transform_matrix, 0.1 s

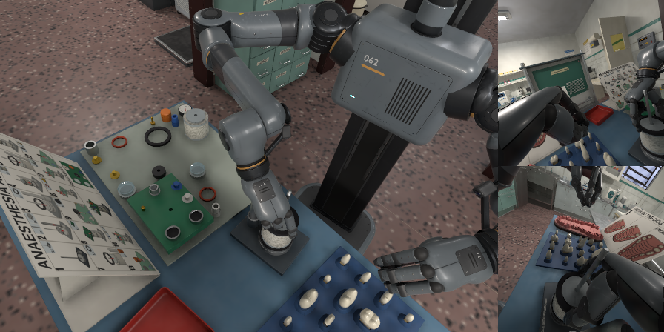R 509 -33 120, -23 10 -97, 51 86 -3, 49, tips 18 2 124, 28 92 125, 6 45 63, -14 43 56. L 529 177 235, 23 -53 -82, -84 32 -44, 0, tips 16 -38 123, 24 -49 124, 6 -50 124, -13 -51 121. Base. Camera 849 101 723, -53 -35 -77, -62 78 7
right matrix: -0.830 0.508 -0.230 0.509 0.499 0.861 0.097 -0.033 0.247 -0.035 -0.968 0.120; gripper: 0.049; thumb: 0.018 0.002 0.124; index: 0.028 0.092 0.125; middle: 0.006 0.045 0.063; ring: -0.014 0.043 0.056
left matrix: -0.488 -0.843 0.228 0.529 -0.790 0.315 -0.526 0.177 0.371 -0.437 -0.819 0.235; gripper: 0.000; thumb: 0.016 -0.038 0.123; index: 0.024 -0.049 0.124; middle: 0.006 -0.050 0.124; ring: -0.013 -0.051 0.121
base: 0.000 0.000 0.000

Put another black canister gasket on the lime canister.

right matrix: -0.830 0.508 -0.231 0.509 0.500 0.861 0.095 -0.031 0.247 -0.036 -0.968 0.120; gripper: 0.048; thumb: 0.017 0.001 0.124; index: 0.028 0.093 0.125; ring: -0.013 0.043 0.056
left matrix: -0.488 -0.843 0.228 0.529 -0.790 0.315 -0.526 0.177 0.371 -0.436 -0.820 0.235; thumb: 0.016 -0.041 0.122; index: 0.024 -0.051 0.124; middle: 0.006 -0.050 0.123; ring: -0.013 -0.052 0.121
